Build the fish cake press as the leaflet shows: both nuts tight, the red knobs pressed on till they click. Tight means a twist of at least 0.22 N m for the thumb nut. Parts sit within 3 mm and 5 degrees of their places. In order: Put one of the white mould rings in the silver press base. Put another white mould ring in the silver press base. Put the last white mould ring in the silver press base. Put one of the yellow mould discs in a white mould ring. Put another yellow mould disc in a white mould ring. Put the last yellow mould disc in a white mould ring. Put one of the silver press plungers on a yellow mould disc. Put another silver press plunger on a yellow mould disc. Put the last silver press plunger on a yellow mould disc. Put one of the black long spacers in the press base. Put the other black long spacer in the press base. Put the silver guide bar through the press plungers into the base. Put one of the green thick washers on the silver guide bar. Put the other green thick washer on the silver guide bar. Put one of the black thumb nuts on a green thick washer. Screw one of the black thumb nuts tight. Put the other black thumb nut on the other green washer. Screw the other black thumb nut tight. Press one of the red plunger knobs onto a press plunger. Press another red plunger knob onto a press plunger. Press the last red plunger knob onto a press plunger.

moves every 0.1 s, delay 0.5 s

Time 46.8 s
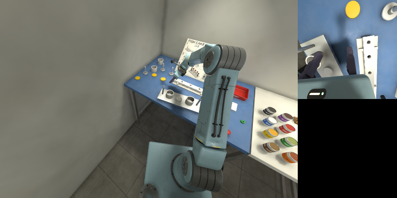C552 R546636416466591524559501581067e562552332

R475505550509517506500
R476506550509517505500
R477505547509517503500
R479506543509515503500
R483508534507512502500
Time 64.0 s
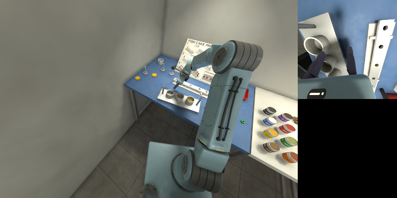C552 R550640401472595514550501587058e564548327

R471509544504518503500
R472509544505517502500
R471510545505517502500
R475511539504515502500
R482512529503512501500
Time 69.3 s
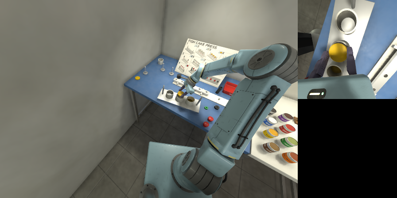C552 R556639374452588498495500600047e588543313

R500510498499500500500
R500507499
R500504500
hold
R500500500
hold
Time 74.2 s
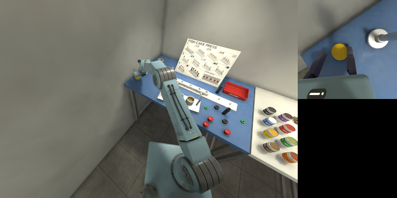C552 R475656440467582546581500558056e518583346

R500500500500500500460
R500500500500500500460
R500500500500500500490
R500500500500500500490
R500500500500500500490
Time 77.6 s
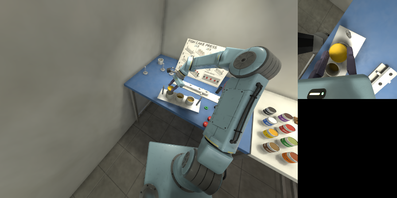C552 R536636382445582486475499597047e585551323

R501510499498500500500
R500511499
R500507500
R500503500
R500501500
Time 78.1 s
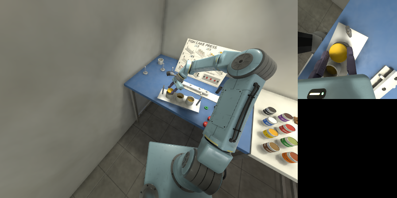C552 R536640382445583486475500597047e586552324

hold
hold
R500500500500500500510
R500500500500500500509
hold
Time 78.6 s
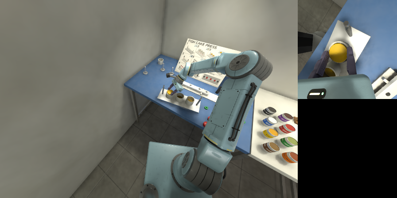C552 R536643381445582485475501597047e586554326

hold
hold
R500499501
R500496504500501500465
R502489512500506500500
R505482522500512500500
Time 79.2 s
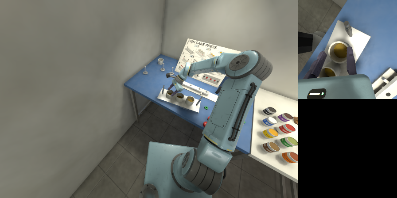C552 R536643381445582485475501597056e586554326

R509482536500520500500
R512488548500526500500
R513493554500530500500e494509512
R514495555500530500500
R515495555500531500500
R515496555501531500500
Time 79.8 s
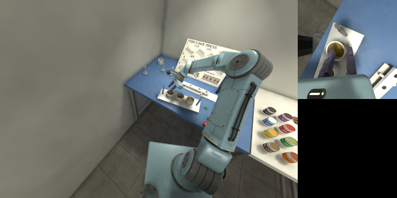C552 R538636391444582495493501600021e584553326

R515495554501530500500
R516496554501530500500
R516497555501531500500
R516498552500530500500
R513501542500524500500
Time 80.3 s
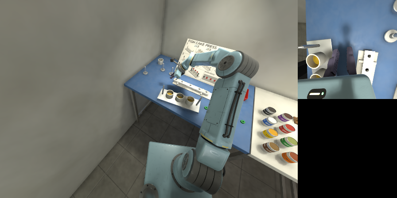C552 R545633418449583523542502591021e577559333

R509504531501518499500
R505504517501510499500
R502502506
hold
hold
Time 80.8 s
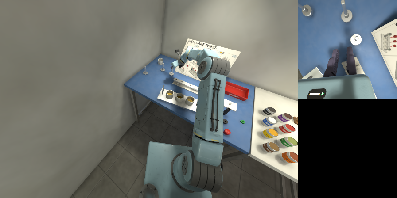C553 R553631446468583546583501555021e564572345

hold
hold
R499512499
R499523499
R499526500
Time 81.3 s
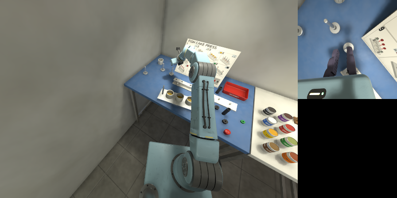C552 R554632453475583550590500545021e562576347

R499522500
R499513499
R500505500500501500500
R500500500
hold
hold
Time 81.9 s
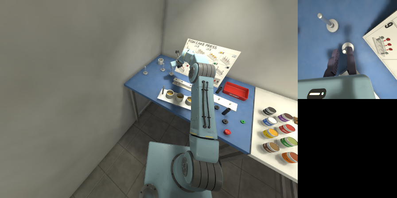C552 R554642452475583550589500545021e562579348

R500500500500500500479
hold
hold
hold
hold
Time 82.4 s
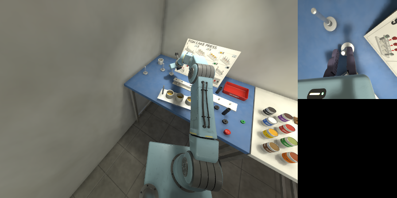C552 R554643452475583551590500544021e562579348

hold
R500486493500499500500e505486493
R500472484500497500500
R503463471501494500500
R505466461500491500500
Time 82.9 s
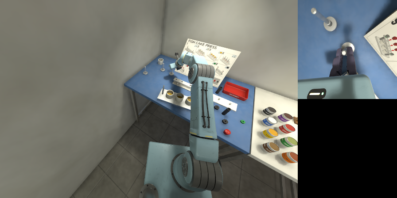C552 R554643452475583551590500544011e562579348

R508472453500486500500
R509482448500483500500
R511490446499481500500
R512493445499480500500
R513495444500479500500e531481466
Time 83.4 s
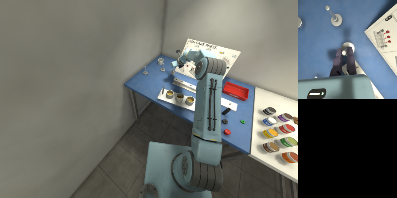C553 R555630441471582549586500551011e567563339

R513496443500479500500e529484466
R513496444500479500500e523485467
R512496444499479500500e519486468
R513495443499479500500e517487468
R514496444500479500500
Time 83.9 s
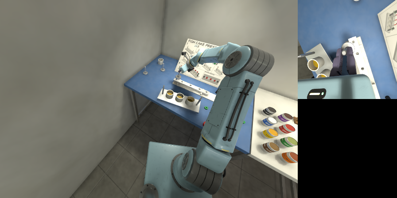C553 R562624411456582536563499578011e583547320

R514497443500479500500
R513499445499480500500
R510504458499485500500
R507509473499490500500
R503507487
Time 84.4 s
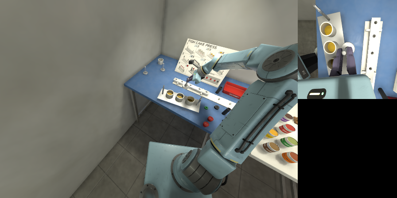C552 R569622381446582517529499596011e593539302

R501502496500498500500
hold
hold
R500506500
R500512500499500501500
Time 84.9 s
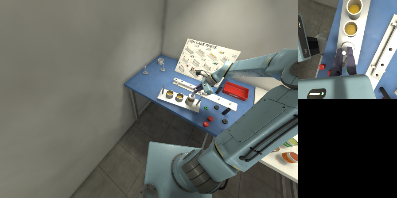C552 R573624362444582503506500600011e596536293

R500514500
R500513500
R499515500e508507505
R500518500e510509506
R500513500
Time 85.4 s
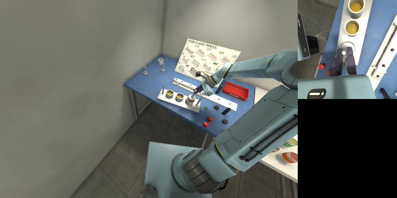C552 R574626362443582503505500600011e597537294

hold
hold
hold
R500501500500500500510
R500501500500500500509
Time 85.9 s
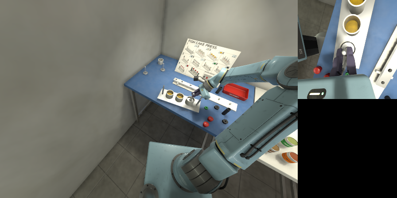C552 R574634362443582502505501600011e601541297

hold
hold
R500499501
R500498502
R500491502
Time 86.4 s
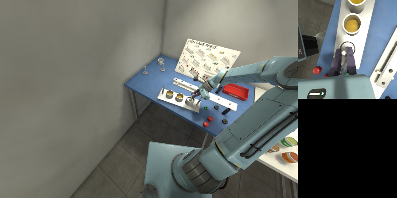C552 R574635362443582502505501600020e601541297

R499479501
R494467506501502500500
R487461514501505501500
R478468524500507502500
R471481533500509502500
R466495538500511502500e490505520
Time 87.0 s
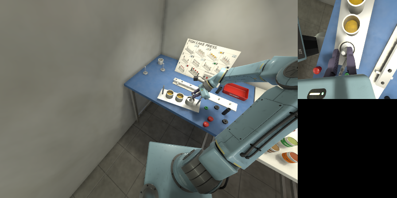C553 R573632362443582502505501600020e599539296

R465503539500512503500
R465506539501512503500
R464507540501512503500
R465507539501512502500
R466507539501512502500
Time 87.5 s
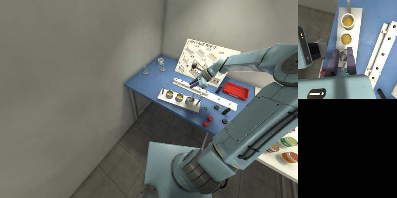C552 R561617376442581511519500598020e590536299

R465507540502513502500
R465507540502512502500
R465507539502512502500
R465508540502512502500
R466507540502512502500e474517525
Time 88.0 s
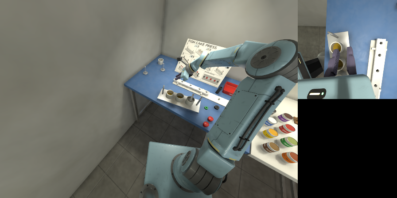C552 R543620395442578523538501592020e582541314

R466508540502513502500e472519524
R466508539502513502500e467519523
R466508539502512502500
R466508539502512502500
R466508540502512501500
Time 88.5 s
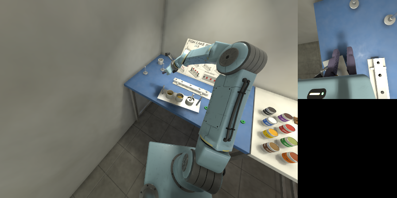C552 R522624418447575539559500581020e568549328

R467508539502512501500
R467510539502512501500
R471511534502511501500
R477511526502508501500
R487509516502505500500
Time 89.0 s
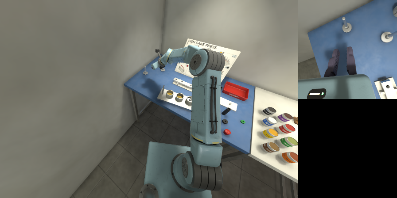C552 R503627439454572552576501565020e547561340

hold
hold
R501500500
hold
R500507501
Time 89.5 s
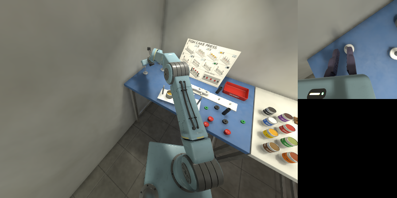C553 R489632455463570561586501552020e528579347

R501517501
R501524501
R500524501
R500518500
R500509500
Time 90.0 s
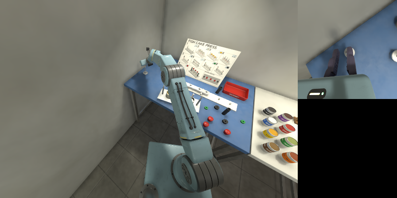C552 R489632455463569562586500551020e528580347

hold
hold
R500500500500500500480
hold
hold
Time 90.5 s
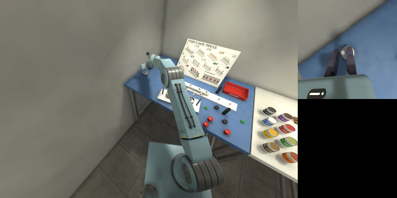C552 R489643456463570562586500552020e528584349

hold
hold
hold
hold
hold
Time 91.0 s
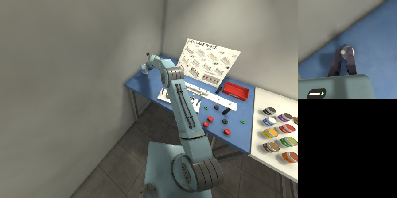C552 R489643456463570562586500552011e528584349

R505490491500496500500
R512479480500492500500
R520472469500487501500
R523475460500482500500
R526476456500480500500
R525476455500480500500e554471480
R526478456500480500500e550476479
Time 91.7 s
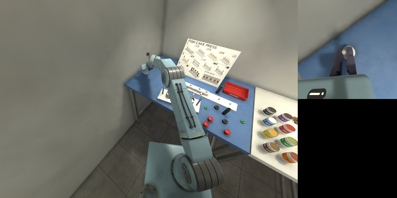C553 R491640453461569560584500555011e534577347

R527478455500480500500e544478477
R526478455500480500500e539480476
R526479455499480500500e535483475
R527479455499480500500
R528479454500480500500
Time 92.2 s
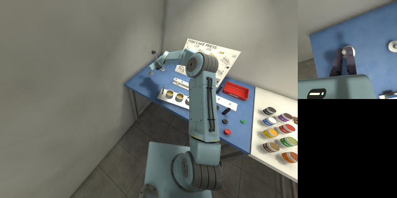C553 R505627429442569543559499581011e561559337

R528478454500480500500
R528479454500480500500
R528484454500480500500
R527492456500480499500e521493479
R523512464499483499500
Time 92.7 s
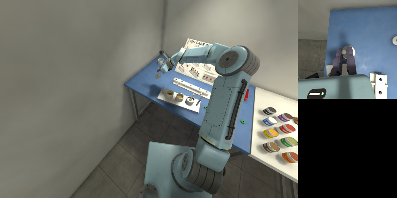C552 R520615404431569519526500597011e580549323

R518531472499487500500
R510538484
R504532494500498500500
R500518499500499500500
R500506500
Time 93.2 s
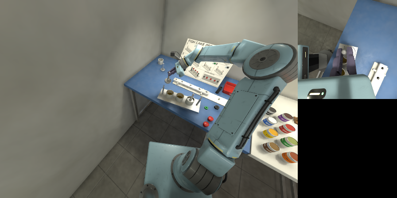C552 R534611382429570494492500600011e591544312

hold
hold
R500506499
R500512498499500500500
R500513499
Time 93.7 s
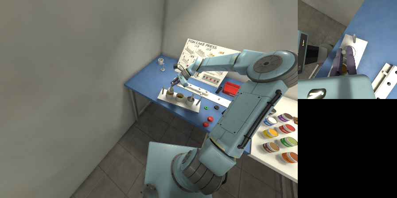C553 R537624377429569489485500599011e595549314

R500512500
R500515500
R500518500
R500512500e506509504
R500504500e504504501
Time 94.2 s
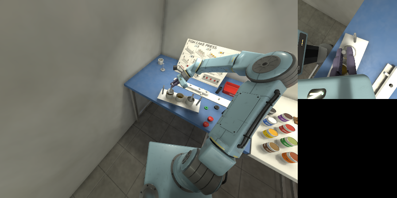C553 R537628377429569489485501599011e596551316

hold
hold
R500501500500500500510
R500501500500500500509
hold
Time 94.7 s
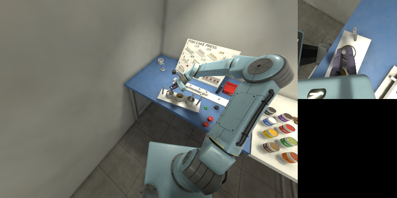C552 R537634377429569489485501599011e598555318

hold
hold
R500499501
R500495502
R500483502
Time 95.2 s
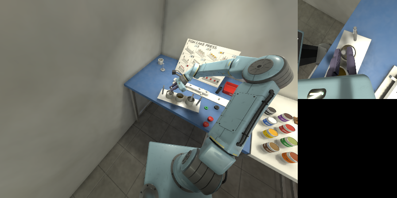C552 R537635377429569489485501599020e598555319

R500470504500502500500
R500462514500507501500
R498462527500511501500
R497477537500515501500
R497494543500518502500e494508513
R499504546500519502500e496513517
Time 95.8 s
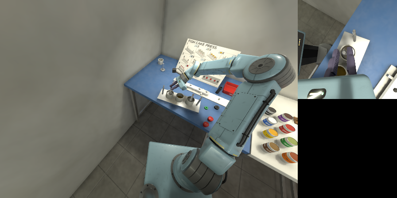C552 R537628378429570490486501599020e596551316

R499507547500519502500
R498508546501520501500
R499509546501520501500
R499509546501520501500
R499509546501520502500
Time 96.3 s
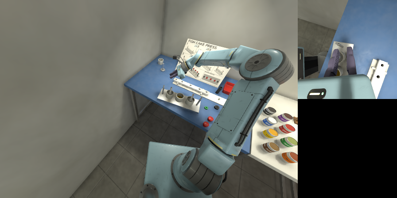C552 R536618400428568512518501598020e591551320

R499509545501519502500
R500509546501520501500
R500509546501520501500
R499510546502520501500
R500510546502520500500
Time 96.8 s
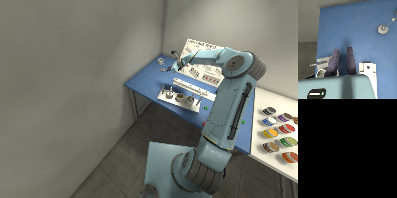C552 R534622423434566536549501587020e583558330

R500510545501520500500
R501511544501520501500
R502512543501519500500
R500513536501515500500
R499512526502511500500
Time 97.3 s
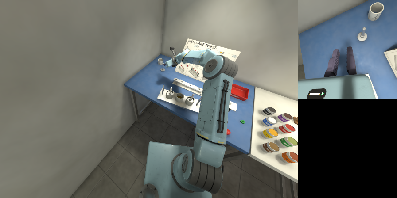C553 R534626448450564559577501564020e569568341

R501508514501507500500
hold
hold
hold
hold
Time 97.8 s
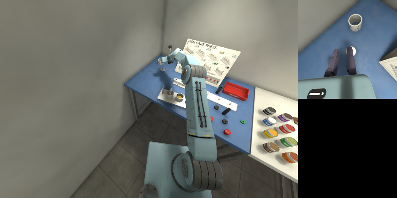C553 R534631469470562572592501538020e553585351

hold
R499512501501500499500
R499523502
R499527501
R499522500
R499513499
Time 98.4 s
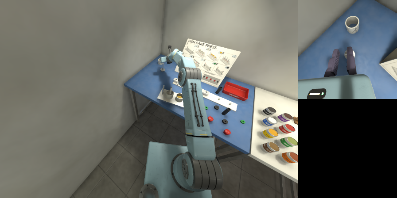C552 R534632469471562573593501537020e552586352

R500506500
hold
hold
R500500500500500500480
hold
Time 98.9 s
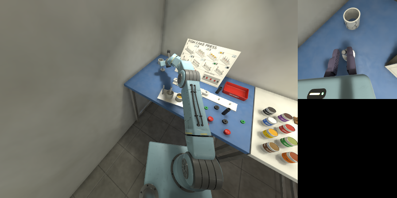C553 R533643469471562573593499537020e552591353

hold
hold
hold
hold
R501487494500496500500
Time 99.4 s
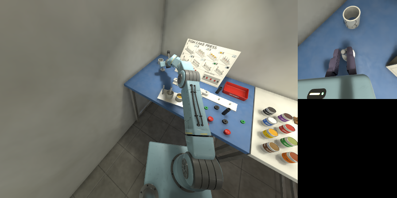C552 R533643470471562573593499537012e552591354

R502476486500492500500e519475491
R505475476500488500500e531469486
R505484469500484500500
R505489465500481500500
R505491464500480500500
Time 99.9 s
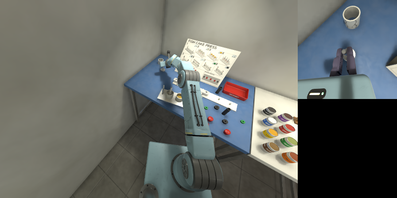C553 R533640468469562572591499541011e554590353

R505493464500480500500
R506494464500480500500
R506494464500481500500
R506494464500481500500
R506494463500480500500
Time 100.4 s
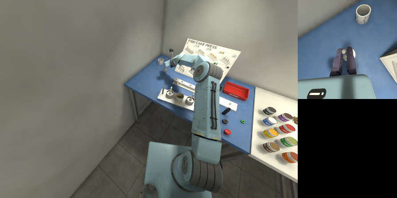C552 R536633452450562561577499564011e572575345

R507495463500480500500
R507495463500480500500
R506495463500480500500
R507495463499481500500e516497489
R507495463499481500500
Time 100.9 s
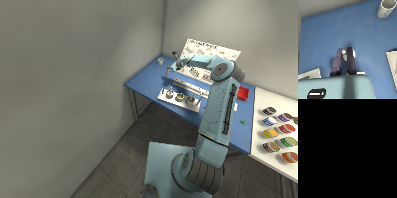C552 R539630433432562539549499587011e587570337

R508495463500480500500
R507495464500480500500
R508495463500480500500
R508495463500481500500
R508495462500481500500
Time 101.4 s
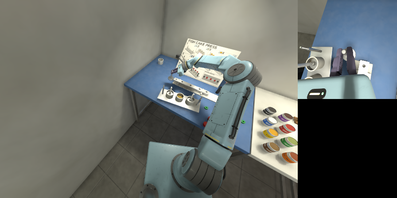C552 R543627412423562513516499599011e596567330

R508495462500480499500e509496491
R509495463499480499500e508496491
R509495463499480500500
R508496463500480500500
R508498465500482500500
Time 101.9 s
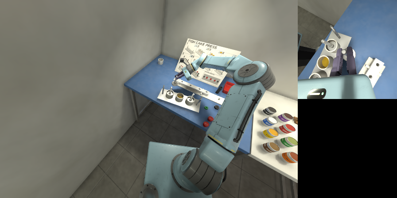C552 R548624393423562485480499598011e600564325

R508504473500486500500
R505508483499490500500
R502506492
hold
R500500499
